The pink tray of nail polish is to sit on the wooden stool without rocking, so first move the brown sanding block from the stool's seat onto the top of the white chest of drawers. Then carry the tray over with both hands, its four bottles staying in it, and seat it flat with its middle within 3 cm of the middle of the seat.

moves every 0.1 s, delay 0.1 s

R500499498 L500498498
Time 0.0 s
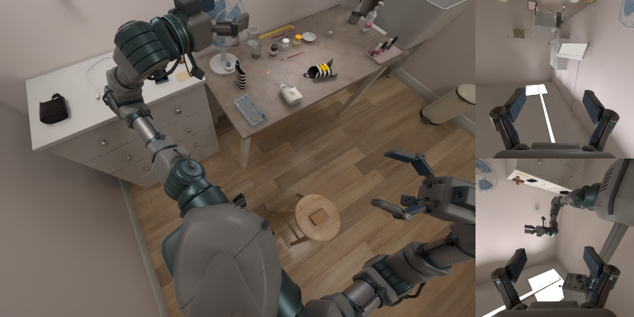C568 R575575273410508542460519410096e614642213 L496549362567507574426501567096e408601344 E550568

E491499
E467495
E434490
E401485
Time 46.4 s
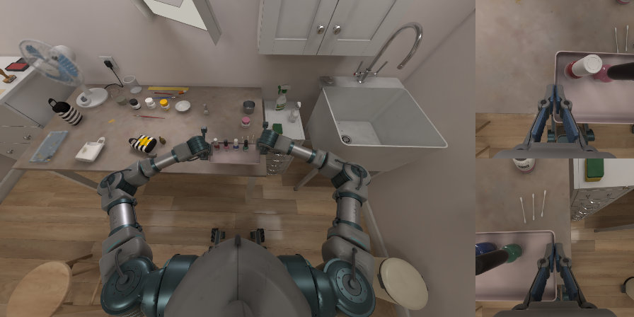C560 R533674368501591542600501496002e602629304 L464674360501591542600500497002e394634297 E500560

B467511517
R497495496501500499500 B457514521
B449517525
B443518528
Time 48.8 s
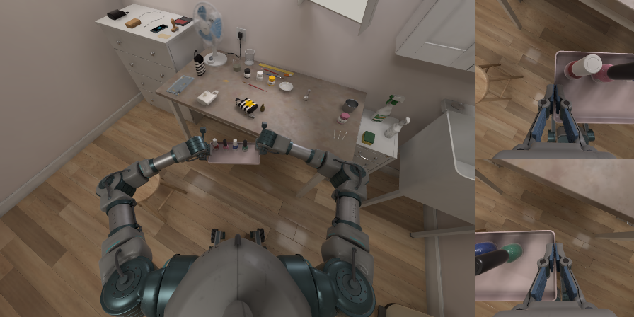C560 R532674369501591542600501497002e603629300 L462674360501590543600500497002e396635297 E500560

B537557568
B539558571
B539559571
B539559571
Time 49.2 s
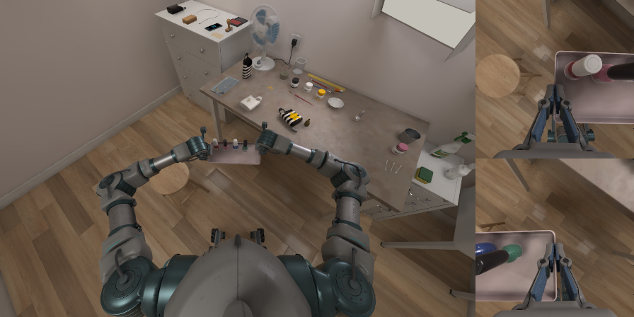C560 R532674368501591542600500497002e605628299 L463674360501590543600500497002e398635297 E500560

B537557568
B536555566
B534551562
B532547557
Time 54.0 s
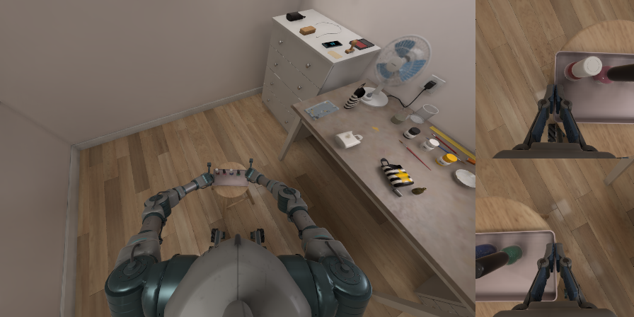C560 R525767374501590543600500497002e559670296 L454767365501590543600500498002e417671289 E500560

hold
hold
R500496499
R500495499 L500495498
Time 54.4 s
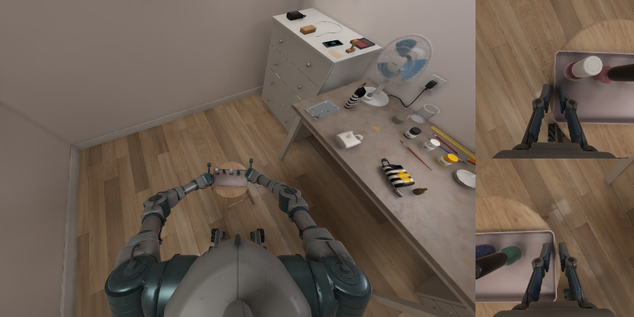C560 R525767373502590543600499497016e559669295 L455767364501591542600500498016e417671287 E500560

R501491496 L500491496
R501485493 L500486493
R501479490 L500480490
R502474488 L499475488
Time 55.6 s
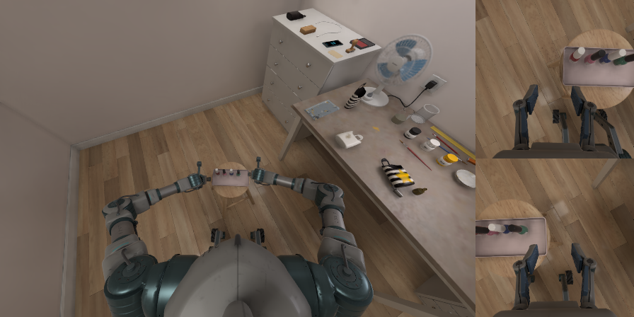C560 R533735358502590544600500497060e595658295 L446736349501590543600500498060e389657279 E500560

R504491497 L496491497
hold
hold
hold
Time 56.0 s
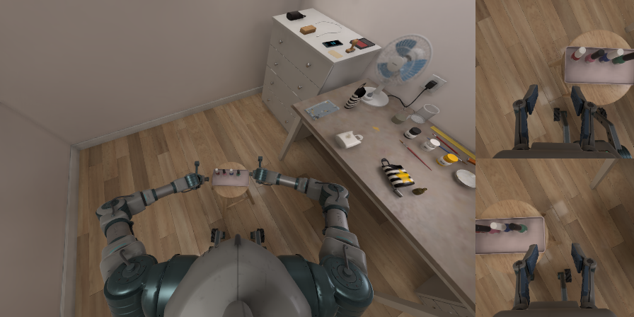C560 R535732357502590543600500497060e598656295 L444733348501590543600500498060e386654278 E500560

hold
hold
hold
hold
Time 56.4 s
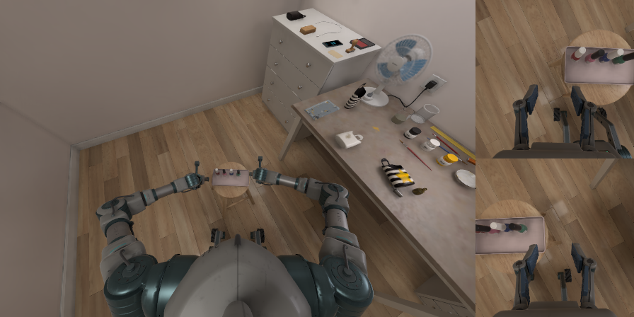C560 R535732357502590543600500497060e598656295 L444733348501590543600500498060e386654278 E500560

hold
hold
hold
hold
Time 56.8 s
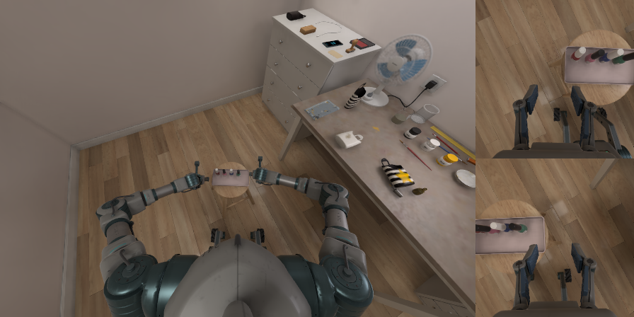C560 R535732357502590543600500497060e598656295 L444733348501590543600500498060e386654278 E500560

done
